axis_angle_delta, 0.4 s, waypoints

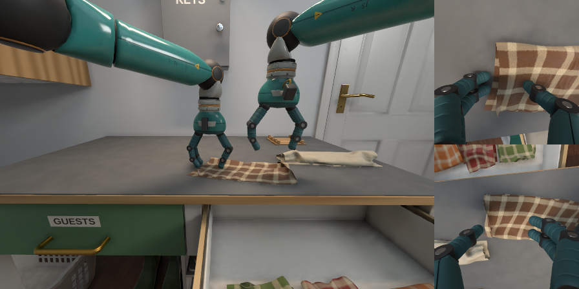R 562 -139 266, 1 0 -100, 5 100 0, 71, tips 0 -46 145, 12 42 146, -12 42 146. L 615 21 195, 1 1 -100, -28 -96 -1, 51, tips 0 34 145, 12 -34 146, -12 -34 147. Base. Head 0 15. Camera 192 0 361, 97 0 -26, 0 -100 0

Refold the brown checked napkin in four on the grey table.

right position: 1.5 0.4 -0.5; rotation: -0.43 0.02 -0.90 1.2; gripper: 4.2; thumb: 0.0 1.2 0.0; index: 0.0 -1.9 0.0; middle: 0.0 -1.9 0.0
left position: -0.2 -0.4 -0.2; rotation: 1.00 0.04 0.06 0.3; gripper: 2.8; thumb: 0.0 -0.6 0.1; index: 0.0 0.7 0.0; middle: 0.0 0.6 0.0
head: -0.1 0.1
